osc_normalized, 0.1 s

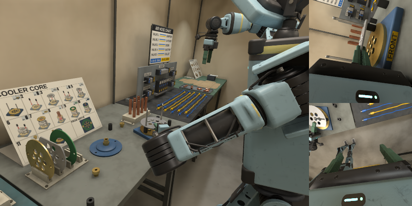R 339 -369 405, 0 0 -100, 0 -100 0, 110. L 477 -39 66, 71 -70 0, 0 0 -100, 3. Base. Camera 115 758 493, 41 -85 -32, -88 -46 9

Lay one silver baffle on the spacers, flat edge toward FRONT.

[0.000, 0.000, 0.000, 0.000, 0.000, 0.000, -1.00, 0.001, 0.000, 0.002, 0.000, 0.000, 0.000, 0.38, 0.000, 0.000, 0.000]
